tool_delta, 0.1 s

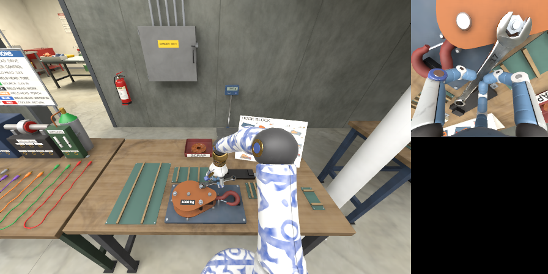R 63 679 501, -2 100 0, -31 -1 95, 14, tips 0 -14 132, 7 13 133, -8 13 133. Base. Camera 745, 0 60 80, 100 0 0

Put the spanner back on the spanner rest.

R499492500501500503487t500505497i495488495m504489495 B500500500
